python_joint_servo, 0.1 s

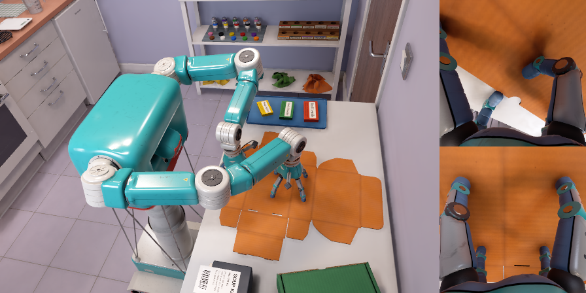R joints 91 12 -73 50 87 -88 -81, 546 0 13, 1 0 -100, -72 69 0, 126, tips 0 -73 124, 73 0 123, 0 73 123, -73 0 123. L joints 97 30 -89 111 -92 74 99, 357 25 0, 8 -1 -100, 100 -3 8, 39, tips 0 24 110, 95 0 110, 0 -28 110, -94 0 111. Torso joints 380. Base. Camera 592 -751 973, -25 66 -71, 96 24 -11
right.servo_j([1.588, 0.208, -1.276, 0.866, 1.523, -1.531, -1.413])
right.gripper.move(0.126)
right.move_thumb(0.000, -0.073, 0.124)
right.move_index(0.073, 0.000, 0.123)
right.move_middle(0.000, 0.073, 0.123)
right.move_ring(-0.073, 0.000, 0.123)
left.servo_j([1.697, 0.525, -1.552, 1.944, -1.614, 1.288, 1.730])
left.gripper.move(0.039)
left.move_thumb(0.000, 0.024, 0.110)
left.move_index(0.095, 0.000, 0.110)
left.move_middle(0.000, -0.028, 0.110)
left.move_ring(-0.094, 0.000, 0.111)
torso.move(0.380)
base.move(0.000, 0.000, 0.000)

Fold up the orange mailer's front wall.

right.servo_j([1.573, 0.195, -1.286, 0.852, 1.516, -1.516, -1.423])
right.gripper.move(0.117)
right.move_thumb(0.000, -0.065, 0.126)
right.move_index(0.060, 0.000, 0.128)
right.move_middle(0.000, 0.065, 0.126)
right.move_ring(-0.069, 0.000, 0.125)
left.servo_j([1.693, 0.522, -1.558, 1.919, -1.621, 1.288, 1.716])
left.gripper.move(0.029)
left.move_thumb(0.000, 0.027, 0.111)
left.move_index(0.093, 0.000, 0.111)
left.move_middle(0.000, -0.023, 0.109)
left.move_ring(-0.092, 0.000, 0.112)
